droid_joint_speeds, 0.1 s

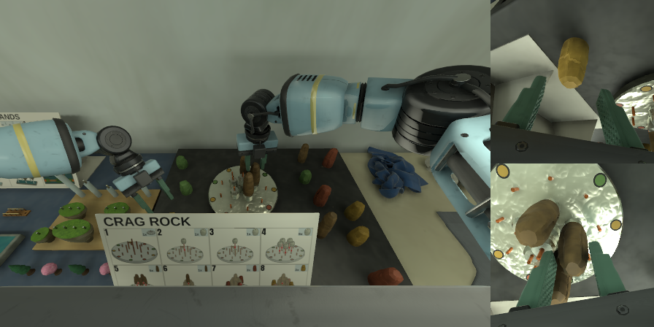R joints 115 10 -113 76 -74 73 53, 524 -33 147, 1 1 -100, 15 -99 0, 37. L joints 111 54 -117 98 123 -71 83, 408 255 109, -32 -38 -87, 78 -63 -1, 56. Torso joints 492. Base. Head 0 46. Camera 128 0 567, 70 0 -72, 0 -100 0

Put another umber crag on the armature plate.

[0.00, 0.00, 0.00, 0.00, 0.00, 0.00, 0.00, 0.60, 0.00, 0.00, 0.00, 0.00, 0.00, 0.00, 0.00, 0.49, 0.000, 0.000, 0.000, 0.00, 0.00, 0.00]
